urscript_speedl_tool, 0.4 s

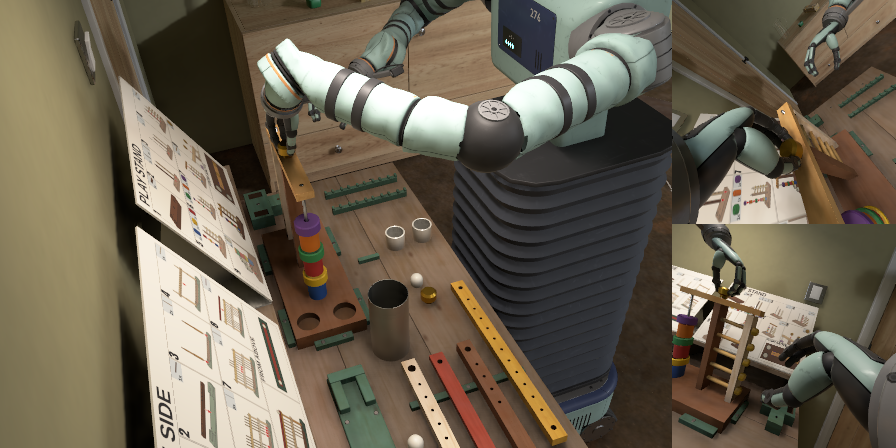R -72 672 1137, -27 71 -65, -85 -50 -19, 46, tips 12 10 105, 18 69 105, 4 68 105. L -135 575 902, 0 100 0, 46 0 -89, 18, tips 12 -24 104, 18 -55 105, 3 -54 105. Base. Camera 882, -6 64 77, 100 9 0

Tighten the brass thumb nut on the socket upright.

speedl(in_tool([0.000, 0.000, 0.000, 0.00, 0.00, 0.00]), a=5) # right
rq_move(109) # right
set_thumb([0.000, 0.000, 0.000]) # right
set_index([0.000, 0.000, 0.000]) # right
set_middle([0.000, 0.000, 0.000]) # right
speedl(in_tool([-0.001, -0.001, 0.001, 0.00, 0.00, -0.35]), a=5) # left
rq_move(190) # left
set_thumb([0.001, 0.039, 0.010]) # left
set_index([0.000, -0.031, 0.008]) # left
set_middle([-0.001, -0.011, 0.005]) # left
set_base([0.000, 0.000, 0.000])
